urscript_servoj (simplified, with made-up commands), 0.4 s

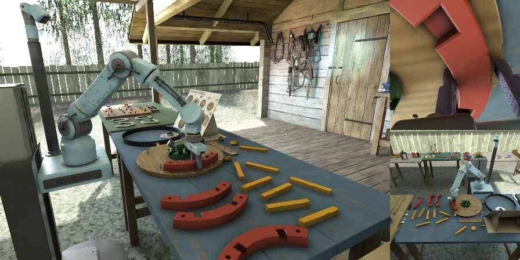R joints 49 44 11 91 -26 54 -47, 477 -382 42, -1 0 -100, -1 -100 0, 44. Torso joints 508. Base. Camera 83 -1197 413, 43 87 -25, 89 -45 -3
servoj([0.8635, 0.7757, 0.1945, 1.5836, -0.4465, 0.9388, -0.8265])
rq_move(98)
set_torso([0.508])
set_base([0.000, 0.000, 0.0000])

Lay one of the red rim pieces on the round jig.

servoj([0.8637, 0.7620, 0.1953, 1.5858, -0.4477, 0.9521, -0.8317])
rq_move(71)
